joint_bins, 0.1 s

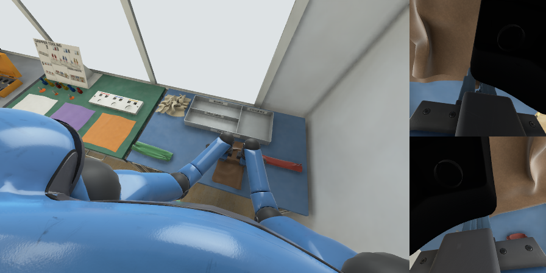R joints -17 10 77 0 -87 -73, 478 -94 23, 0 0 -100, 100 0 0, 5. L joints -25 15 71 1 -85 -64, 479 25 23, 0 -1 -100, -100 -1 0, 13. Torso joints 806. Base. Camera 96 20 896, 49 15 -86, 29 -96 0

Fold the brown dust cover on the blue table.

127 126 134 126 125 129 0 128 127 133 128 124 128 18 128 128 128 128
